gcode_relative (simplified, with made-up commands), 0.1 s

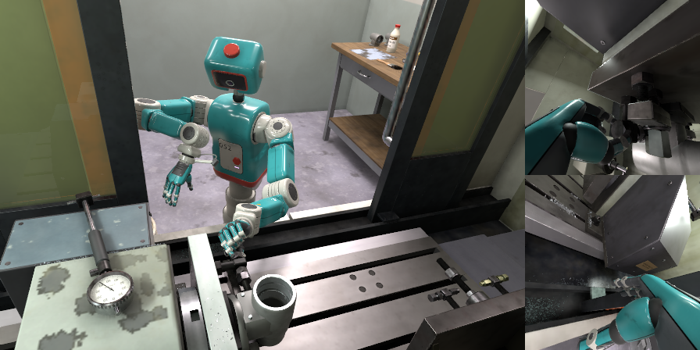R 374 23 979, 0 0 -100, 100 0 0, 63, tips 10 -8 81, 14 69 82, 3 70 83, -8 70 80, -19 69 68. L 570 302 1088, 70 71 0, -51 50 -70, 8, tips 12 -19 82, 9 -45 83, 4 -29 44, -6 -27 39, -14 -26 36. Camera 952 508 1568, -75 -33 -57, -45 89 7

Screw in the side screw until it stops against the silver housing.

T1 G91 G1 X0.0 Y0.4 Z0.0
T2 G91 G1 X-0.1 Y1.3 Z-0.2 A5.0 B4.9 C0.5 S0.0
